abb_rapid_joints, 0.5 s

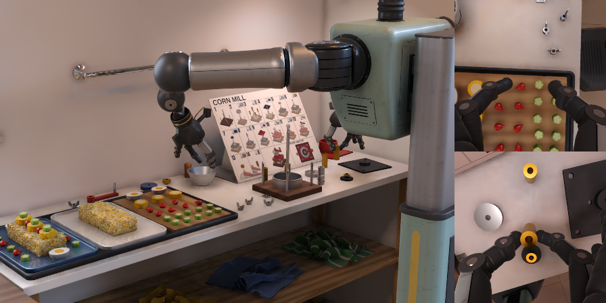R joints 100 73 -119 110 -62 -16 -123, 494 -439 99, 23 -10 -97, -38 -92 0, 13, tips 0 -17 144, 23 85 142, 0 13 146, -23 86 142. L joints 88 46 -97 92 -60 21 131, 559 145 156, -5 -50 -86, -99 14 -3, 43, tips 0 32 145, 23 -102 129, 0 -30 146, -23 -103 129. Torso joints 757. Base. Camera -925 1640 748, 66 -71 -26, -73 -68 0
T_ROB_R: MoveAbsJ [99.9,72.5,-119.2,109.6,-62.5,-16.3,-123.1], vmax, fine, tool0;
T_ROB_R: g_MoveTo 12.9;
T_ROB_R: Set_thumb [0.0,-17.5,144.4];
T_ROB_R: Set_index [23.0,85.2,141.7];
T_ROB_R: Set_middle [0.0,13.1,146.1];
T_ROB_R: Set_ring [-23.0,85.7,141.5];
T_ROB_L: MoveAbsJ [87.5,45.8,-97.2,91.7,-60.5,20.5,130.9], vmax, fine, tool0;
T_ROB_L: g_MoveTo 43.4;
T_ROB_L: Set_thumb [0.0,31.5,144.9];
T_ROB_L: Set_index [23.0,-102.3,129.4];
T_ROB_L: Set_middle [0.0,-29.6,146.4];
T_ROB_L: Set_ring [-23.0,-102.6,129.0];
Set_torso [756.9];
Set_base [0.0,0.0,0.0];

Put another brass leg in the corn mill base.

T_ROB_R: MoveAbsJ [103.2,65.7,-113.7,125.5,-75.0,-16.9,-99.8], vmax, fine, tool0;
T_ROB_R: g_MoveTo 0.0;
T_ROB_R: Set_thumb [0.0,-5.8,140.3];
T_ROB_R: Set_index [23.0,80.2,144.7];
T_ROB_R: Set_middle [0.0,-4.7,138.6];
T_ROB_R: Set_ring [-23.0,79.9,144.1];
T_ROB_L: MoveAbsJ [87.5,45.8,-97.2,91.6,-60.5,20.5,130.9], vmax, fine, tool0;
T_ROB_L: g_MoveTo 44.0;
T_ROB_L: Set_thumb [0.0,31.8,144.6];
T_ROB_L: Set_index [23.0,-102.2,129.6];
T_ROB_L: Set_middle [0.0,-30.0,146.5];
T_ROB_L: Set_ring [-23.0,-102.7,128.9];
